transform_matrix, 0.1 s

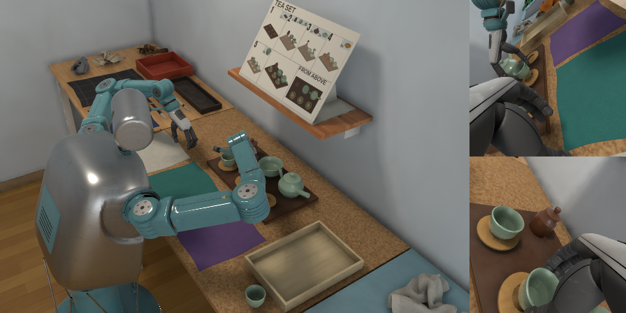R 609 -93 80, 0 1 -100, 85 53 0, 48, tips 16 12 125, 21 75 125, 4 75 125. L 479 159 107, 0 1 -100, -34 94 1, 55, tips 15 -12 124, 21 -82 126, 4 -83 125. Base. Camera -155 -1162 1098, 45 67 -59, 84 -55 1
right matrix: -0.527 0.850 0.001 0.609 0.850 0.527 0.006 -0.093 0.005 0.004 -1.000 0.080; gripper: 0.048; thumb: 0.016 0.012 0.125; index: 0.021 0.075 0.125; middle: 0.004 0.075 0.125
left matrix: -0.939 -0.343 -0.004 0.479 -0.343 0.939 0.007 0.159 0.001 0.008 -1.000 0.107; gripper: 0.055; thumb: 0.015 -0.012 0.124; index: 0.021 -0.082 0.126; middle: 0.004 -0.083 0.125
base: 0.000 0.000 0.000

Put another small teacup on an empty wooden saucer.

right matrix: -0.527 0.850 0.001 0.610 0.850 0.527 0.007 -0.090 0.006 0.005 -1.000 0.079; gripper: 0.033; thumb: 0.016 0.026 0.124; index: 0.020 0.067 0.124; middle: 0.004 0.070 0.124
left middle: 0.004 -0.082 0.125
